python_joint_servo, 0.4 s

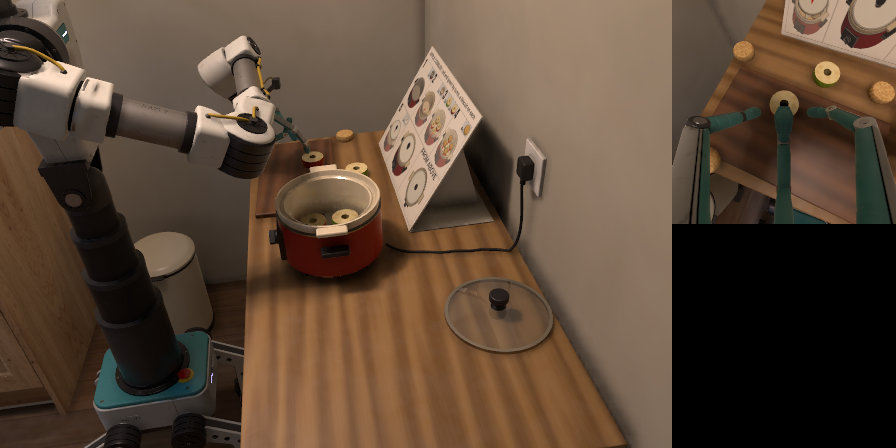R joints 64 1 -83 98 -146 91 12, 460 226 71, 48 16 -86, -13 -96 -25, 79, tips 0 -47 200, 41 24 200, 38 -22 122. Torso joints 396. Camera 456 -1147 807, 6 81 -58, 99 -13 -9
arm.servo_j([1.108, 0.015, -1.453, 1.717, -2.553, 1.583, 0.213])
arm.gripper.move(0.079)
arm.move_thumb(0.000, -0.047, 0.200)
arm.move_index(0.041, 0.024, 0.200)
arm.move_middle(0.038, -0.022, 0.122)
torso.move(0.396)

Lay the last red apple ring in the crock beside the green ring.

arm.servo_j([1.088, 0.012, -1.472, 1.649, -2.575, 1.517, 0.190])
arm.move_thumb(0.000, -0.048, 0.200)
arm.move_index(0.040, 0.024, 0.200)
arm.move_middle(0.038, -0.021, 0.122)
